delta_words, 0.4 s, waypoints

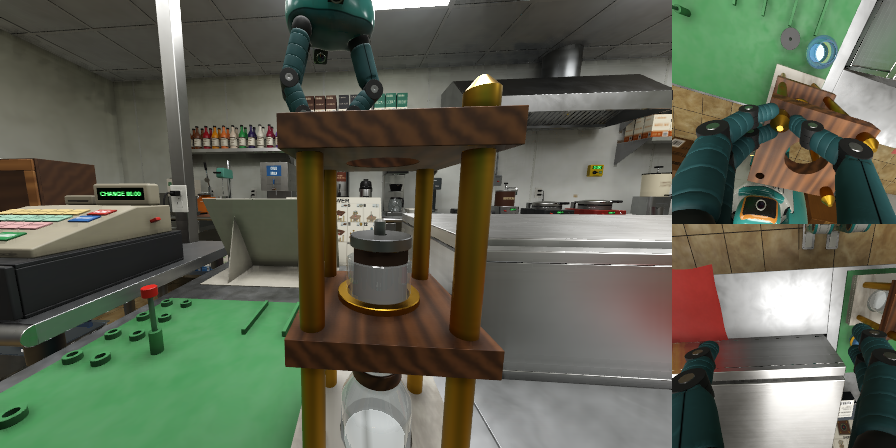R 342 -82 149, 0 100 0, -100 0 8, 126, tips 0 -75 146, 12 74 147, -12 74 147. L -5 -71 255, 0 100 0, 98 0 17, 8, tips 0 12 144, 12 -13 146, -12 -13 146. Base. Head 5 7. Camera 277, 0 13 99, 100 0 0

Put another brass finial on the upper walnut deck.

R right 0 L down 10 close 8t500478489i500520491m500519492 B500500500
